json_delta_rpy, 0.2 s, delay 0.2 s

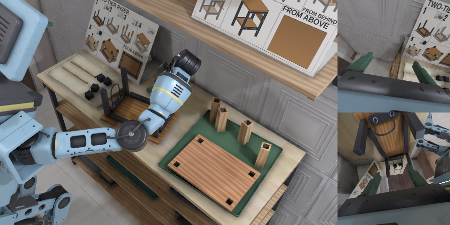R 571 -372 234, -8 63 -78, -99 -13 0, 75. L 588 341 217, 77 0 -64, 0 -100 0, 110. Base. Camera -180 -1012 1158, 53 41 -74, 62 -79 1

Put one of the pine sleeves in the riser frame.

{"base": {"forward": 13.7, "left": -30.1, "turn_left": -1.1}}
